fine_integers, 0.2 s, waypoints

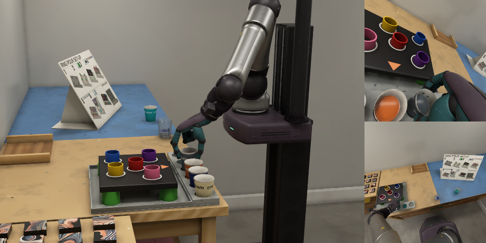R 376 372 905, 1 0 -100, 87 -50 1, 41, tips 15 18 124, 24 74 125, 6 74 125, -10 42 57, -21 41 52. Base. Camera 686 1822 1399, -19 -95 -25, -98 19 1
37643,37235,90535,27188,15722,175,4056,1501,1828,12408,2352,7366,12526,617,7403,12505,-1003,4239,5727,-2150,4081,5230,0,0,0

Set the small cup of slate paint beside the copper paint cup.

37614,37234,89370,27190,15734,192,2585,1495,2432,12347,2383,7074,12431,613,7102,12436,-1013,4264,5708,-2110,4083,5229,-10,-19,-1
